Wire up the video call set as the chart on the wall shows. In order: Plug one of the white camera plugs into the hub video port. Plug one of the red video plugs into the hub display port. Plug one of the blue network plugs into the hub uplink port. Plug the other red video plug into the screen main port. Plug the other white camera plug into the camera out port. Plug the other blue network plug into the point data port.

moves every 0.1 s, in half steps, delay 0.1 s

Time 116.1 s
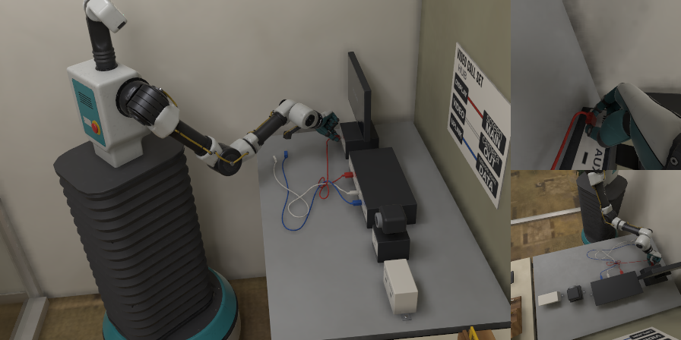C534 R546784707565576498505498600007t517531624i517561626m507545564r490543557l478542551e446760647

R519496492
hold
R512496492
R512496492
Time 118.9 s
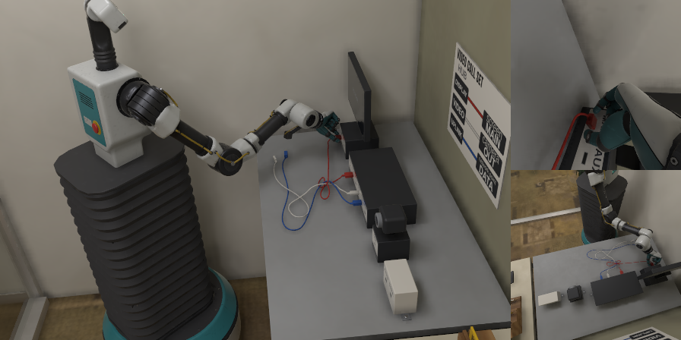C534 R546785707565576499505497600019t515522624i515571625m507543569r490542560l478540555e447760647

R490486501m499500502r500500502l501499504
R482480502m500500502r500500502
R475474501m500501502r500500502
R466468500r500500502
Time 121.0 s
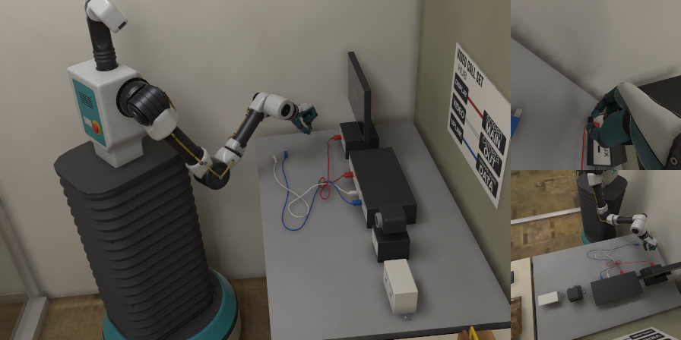C534 R520772702542591504532481593001t516535622i517559623m506544573r490540565l479539559e435768639

R451512477531532539500
R451512476531534539500
R449512476531534539500
R449512476531532539500
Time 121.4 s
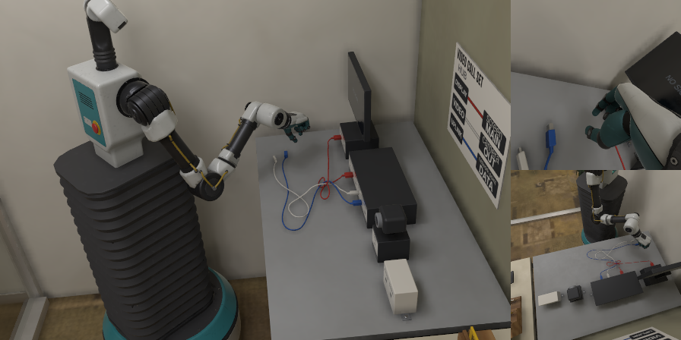C534 R509776698517597519559475576011t515529624i515565625m506544574r490540566l478539560e430771628

R449514476533532538500
R451514476530534537500
R449516476531534539500
R449514478531532539500
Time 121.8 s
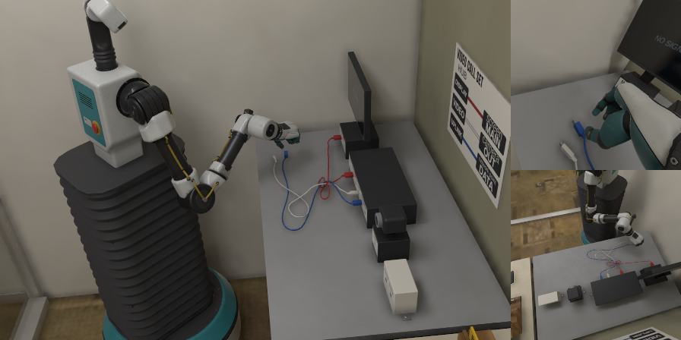C534 R497779693498592538582480554012t515528624i515566625m506544574r490540566l478539560e423773614

R451514477530530535500
R456514480527528532500
R464510486520522525500
R476506491514514519500
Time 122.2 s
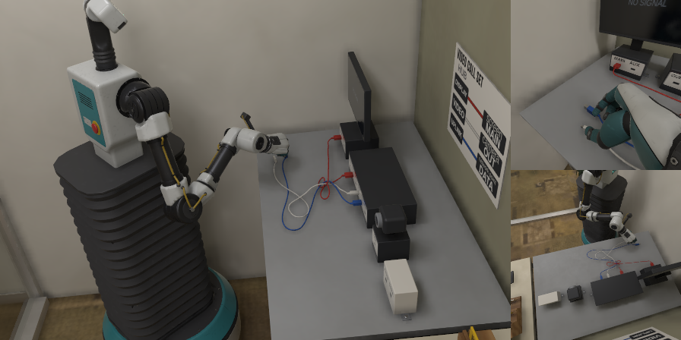C534 R487782689486580559595494531012t515528624i515566625m506544574r490540566l478539560e414771601

R486502496507508510500
hold
R499498503
hold
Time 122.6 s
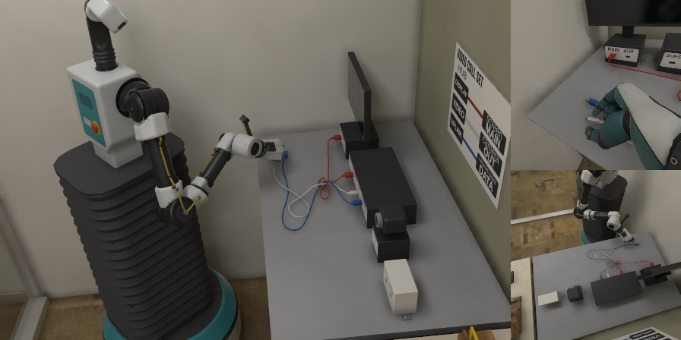C534 R484783687484574565597501523012t515528624i515566625m506544574r490540566l478539560e410771597

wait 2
R501498502
R501500502
hold
R499498503
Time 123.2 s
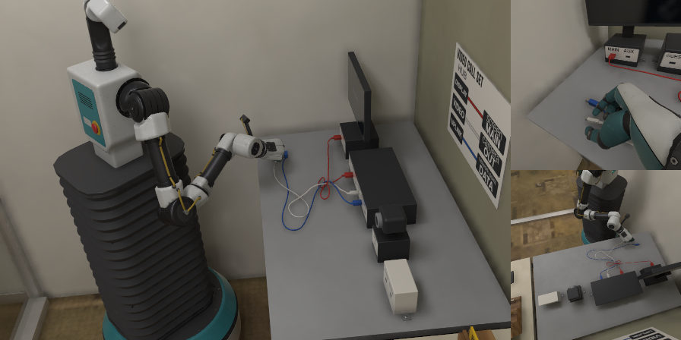C534 R484783687484574565597501523012t515528624i515566625m506544574r490540566l478539560e411771597

hold
hold
R503502503
R506508506500498500500
R510516512
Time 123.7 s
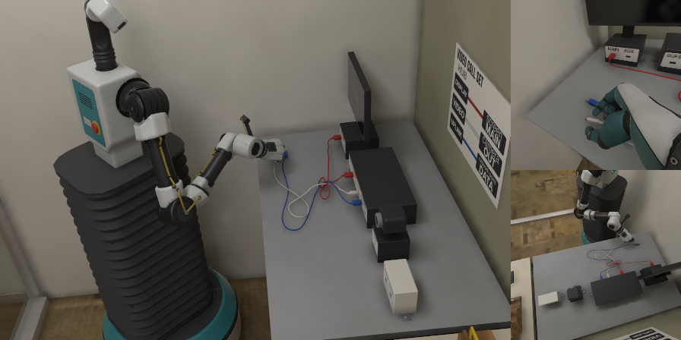C534 R484784688484574565597501523012t515528624i515566625m506544574r490540566l478539560e411771598

R512524513
R512526511
R509524508499498498500
R506520506
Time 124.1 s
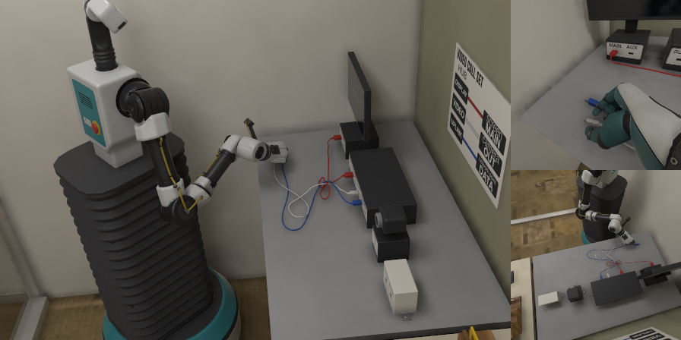C534 R487789690483574565597501524012t515528624i515566625m506544574r490540566l478539560e411772601

R504516505500500500500
R501510504
R499506503
hold
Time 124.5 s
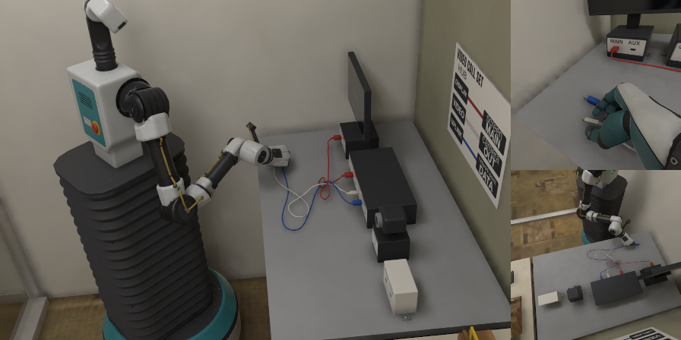C534 R488793691483574565597500525012t515528624i515566625m506544574r490540566l478539560e411773603

hold
R498500501t499505500i500496500
hold
R498498501i500496500
R498496501t500505499i501495499
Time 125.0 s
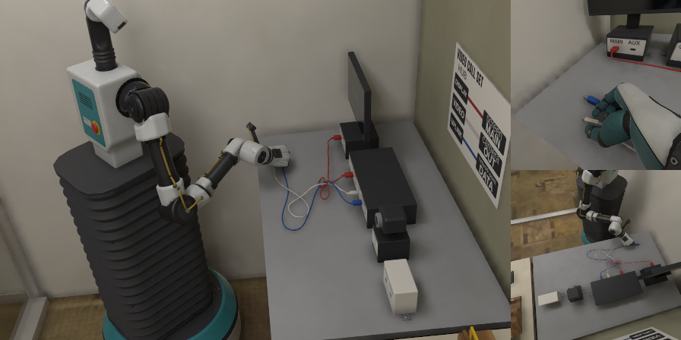C534 R488793691483574565597500525007t516531624i515563625m506544574r490540566l478539560e411773603

Rt501515495i503485495m500500498r500500498l501500498
R499496503t502524491i504477491m500500497r500500497l501500497
R499498503t501517494i502485494m500500497
R499500503t500507498i501493498m500500497r500500497l501500497
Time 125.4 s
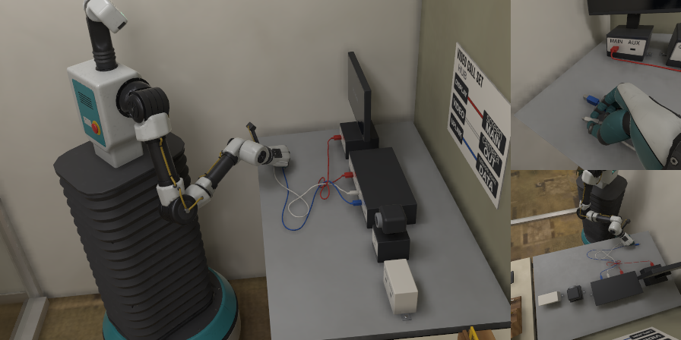C534 R488793691483574565597500525000t516538623i517556624m506544572r490540564l479539558e411773603

R498502501t500501500i500501500m500500497r500500497
R498502501t500499500m500500497l500500498
Rt500499500i500501500m500500497r499501498l500500498
Ri500499500l500501499
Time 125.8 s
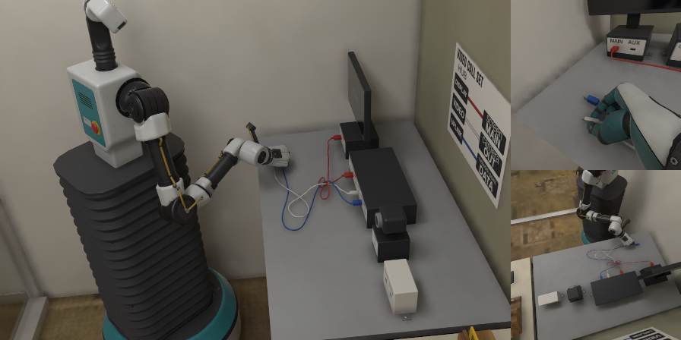C534 R488793691483574565597500525000t516537623i516558624m506544568r491540560l479539555e410773603

Rt499501500i500498500
Rt499503499i500496499
Rt499504499i500495499m500500499r500501499l500501499
Rm500501498r500501498
Rl500500498
Rt499504499r500501499l500500499
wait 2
R499496503
R499490503
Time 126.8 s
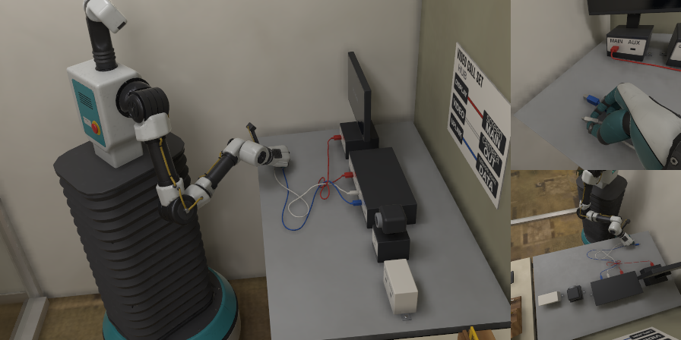C534 R488793691483574565597500525000t516537623i516557625m507545565r490542557l478541552e410773603

R499478503t499503500
R499466503t500501500i501498499m500499501r500500501l501500501
R498458501m500499502r500499502
R498456501t500503499m500499502l501499502
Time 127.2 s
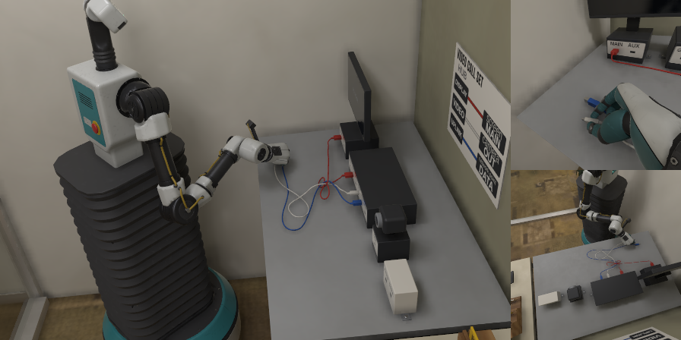C534 R488789691483574565597500525000t515537624i516557625m507545565r490543558l478541552e412772603

R499462503i500498500m500500502
R499470503
hold
Rt501502500i500497499r500500501
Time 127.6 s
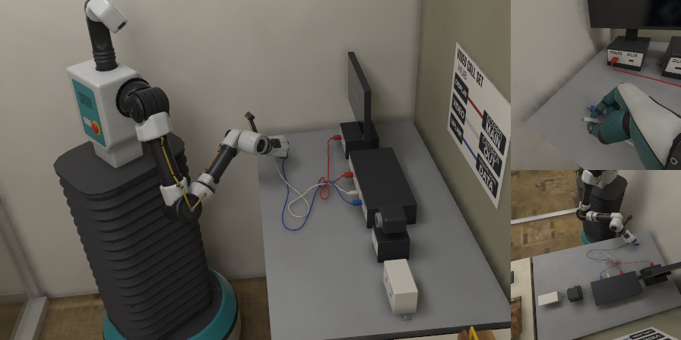C534 R488782691483574565597500525000t515537624i516558625m507544567r490541560l479540554e415771602

hold
R498496501t501503499
Ri500497499
hold
